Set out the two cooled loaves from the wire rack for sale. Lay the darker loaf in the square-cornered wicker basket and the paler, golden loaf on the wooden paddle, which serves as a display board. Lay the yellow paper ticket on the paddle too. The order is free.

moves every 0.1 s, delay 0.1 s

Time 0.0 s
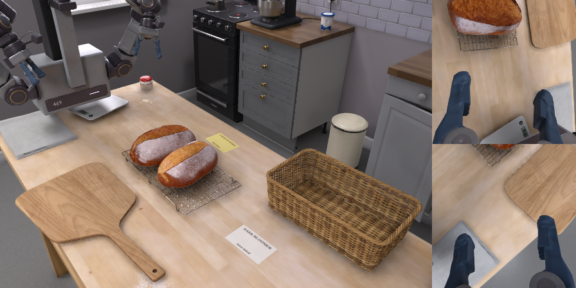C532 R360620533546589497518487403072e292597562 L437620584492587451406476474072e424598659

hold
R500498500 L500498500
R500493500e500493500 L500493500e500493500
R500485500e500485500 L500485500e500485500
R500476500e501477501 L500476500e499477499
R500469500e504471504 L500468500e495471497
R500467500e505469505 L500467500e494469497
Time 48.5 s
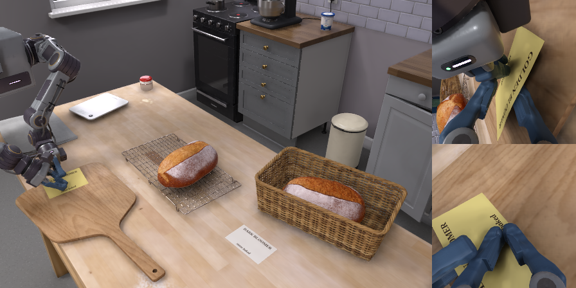C532 R378694490571569511515500401000e286627479 L374691499557540429475591532016e367621568

L488500516
L486500518
L486500518
L488500515
L491500511
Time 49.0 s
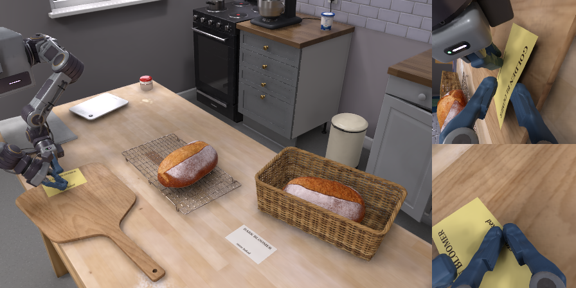C532 R378694491571569511515500401000e286627479 L369691504557541429475591532016e370624570

L495500507
hold
hold
L499500500
hold
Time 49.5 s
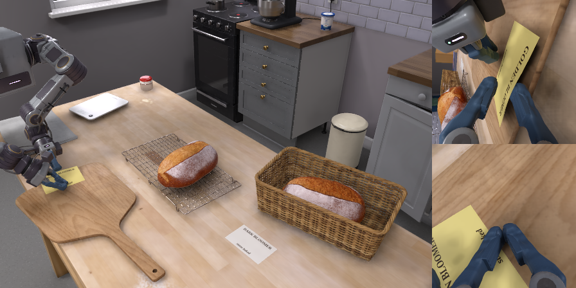C532 R378694491571569511515500401000e286627479 L367691507557541429475591532016e371626571

hold
R500500501
R499499503
R498499507
R496498510
R495499512
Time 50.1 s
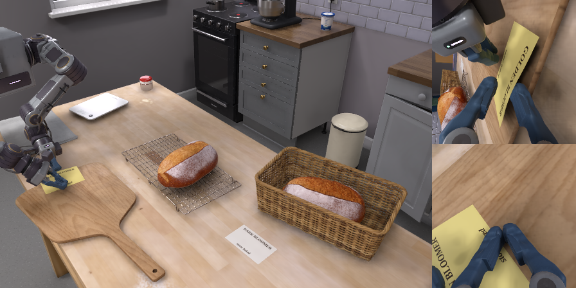C532 R378694492571569511515500401000e285627479 L367691507557541429475591532016e371626571

R495500514
R495501513
R496502511
R497503508
R498504505
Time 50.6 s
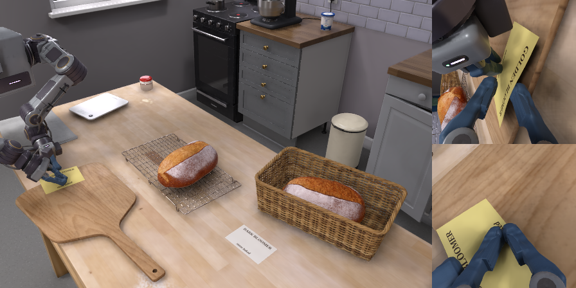C532 R376694497571569511515500401000e285626478 L367691507557541429475591532016e371626571

hold
R500502501
hold
R500501500
hold
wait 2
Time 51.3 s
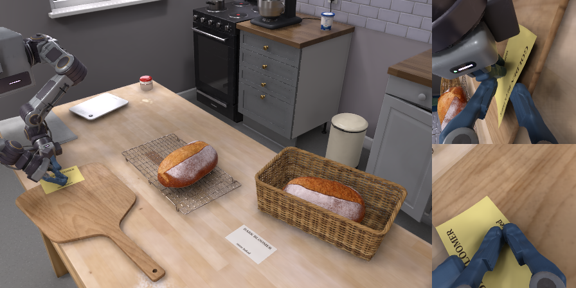C532 R375695498571569511515500401000e285627478 L367691507557541429475591532016e371626571

hold
R500501500
hold
R500502500
hold
R501501499
R502501498
R504501497
